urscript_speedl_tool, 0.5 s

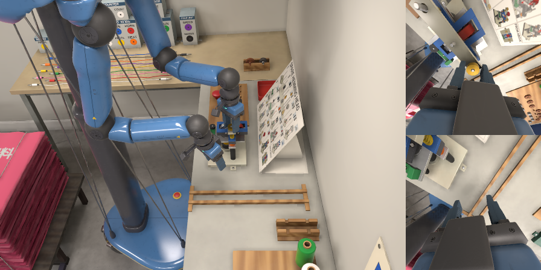R -48 1022 914, 20 97 17, 64 0 -77, 60. L 19 976 1048, 0 100 0, 66 0 -75, 37. Base. Camera 1175, -6 69 72, 100 9 0

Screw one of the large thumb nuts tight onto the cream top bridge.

speedl(in_tool([0.000, 0.000, 0.000, 0.00, 0.00, 0.00]), a=5) # right
rq_move(93) # right
speedl(in_tool([0.000, 0.000, -0.001, 0.00, 0.00, -2.01]), a=5) # left
rq_move(155) # left
set_base([0.000, 0.000, 0.000])
